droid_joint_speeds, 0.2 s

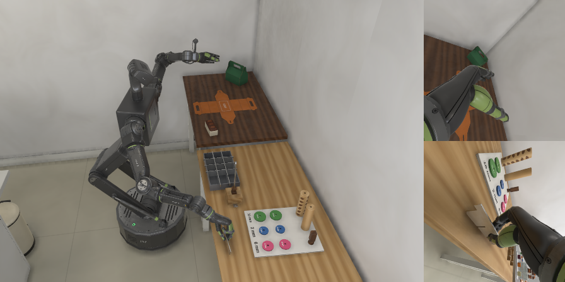R joints 36 54 -15 59 52 -42 -46, 589 -629 33, 25 -53 -81, 95 32 8, 2, tips 15 38 125, 24 54 126, 7 55 126, -9 40 66, -21 39 60. L joints 6 100 30 124 -128 92 -21, 440 472 452, 97 3 -24, 10 -97 24, 96, tips 15 12 123, 21 -106 124, 4 -106 125, -13 -107 122, -28 -104 102. Torso joints 344. Base. Camera 618 -1647 1441, -8 78 -62, 99 10 1

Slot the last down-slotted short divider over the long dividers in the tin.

[0.03, 0.05, 0.00, 0.09, -0.02, -0.10, 0.06, 1.00, 0.000, 0.001, 0.001, 0.000, 0.000, 0.000, 0.000, 0.004, 0.001, 0.000, 0.000, 0.000, 0.000, 0.000, 0.000, 0.00, 0.00, 0.00, 0.00, 0.00, 0.00, 0.00, 0.00, 0.000, 0.000, 0.000, 0.000, 0.000, 0.000, 0.000, 0.000, 0.000, 0.000, 0.000, 0.000, 0.000, 0.000, 0.000, 0.000, 0.000, 0.000, 0.00]
